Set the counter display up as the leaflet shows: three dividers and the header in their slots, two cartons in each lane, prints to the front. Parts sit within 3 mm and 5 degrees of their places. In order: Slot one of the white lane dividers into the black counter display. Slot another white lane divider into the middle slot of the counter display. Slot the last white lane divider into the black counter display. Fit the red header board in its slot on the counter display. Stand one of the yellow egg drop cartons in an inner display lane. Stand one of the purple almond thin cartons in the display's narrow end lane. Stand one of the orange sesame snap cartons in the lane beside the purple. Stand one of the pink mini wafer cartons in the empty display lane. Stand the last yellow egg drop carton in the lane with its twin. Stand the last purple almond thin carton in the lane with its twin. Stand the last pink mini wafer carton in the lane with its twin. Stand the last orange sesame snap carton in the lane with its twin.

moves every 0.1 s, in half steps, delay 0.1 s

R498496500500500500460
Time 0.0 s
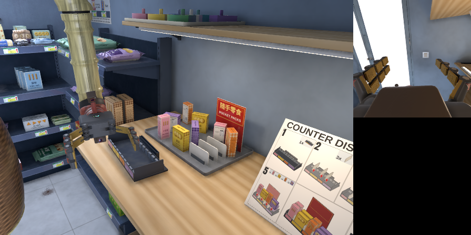C523 R463576375540507408592497539132e420468431

R495492505500500500460
R489484514500502500460
R480470533499508504500
R471456550500516510460
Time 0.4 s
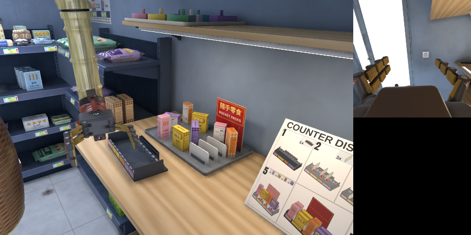C523 R461574378538507408593498538123e418466433

R465446561502530521460
R463444562507544530460
R465448561516550537460
R468454555523550541460
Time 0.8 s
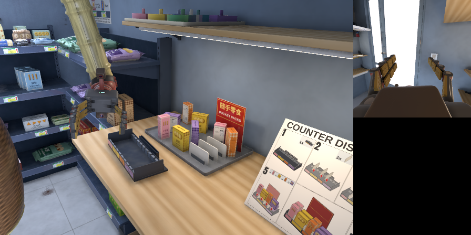C523 R454563390510516402598515513087e412456437

R471456552533546542460
R471458550540544540460
R471458550549538535460
R471458550553532534464
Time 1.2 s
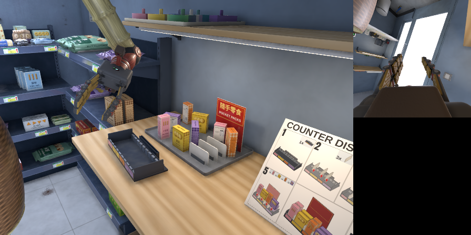C523 R448556401475539412591542493051e408446431

R473458552560526529500
R473460550563522523500
R475460550568516518500
R475458550569510514500
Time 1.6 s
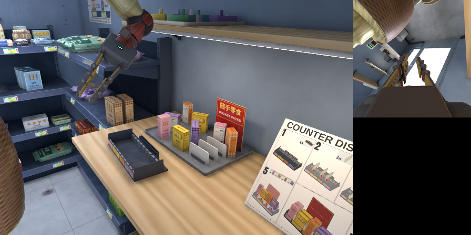C523 R443548411454566440581559502024e401435421

R475458550570506506500
R475460548571502502500
R477460549572498496500
R477462549571496490500
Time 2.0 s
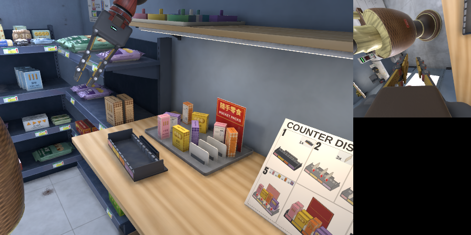C523 R439541421452585477580553530024e387425410

R479460549570494484500
R477458551569490480500
R476452555563490477500
R473446560556490473500
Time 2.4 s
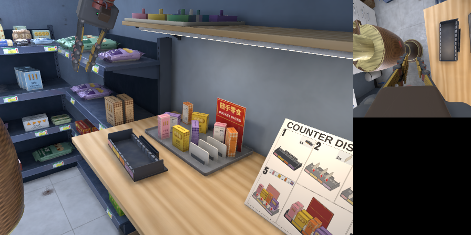C523 R434533432464592517582523553024e370418401

R471444562543492477500
R471448560529494485500
R477460549516498493500
R484472532
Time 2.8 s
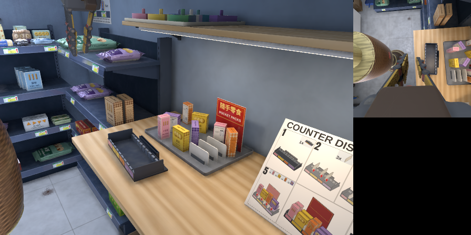C523 R429523444474590535581501559024e356415399

R491482517
hold
hold
hold
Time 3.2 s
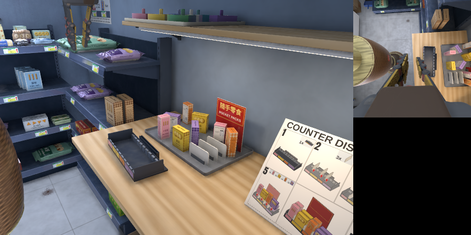C523 R428521446474590536581500559024e354414399

hold
hold
R496496499
R496494497
R496494497
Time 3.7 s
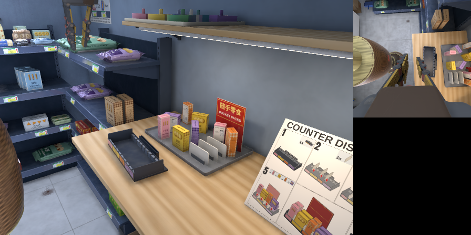C523 R428521446474590536581500559024e354414398

hold
hold
hold
B501495500
B502488500
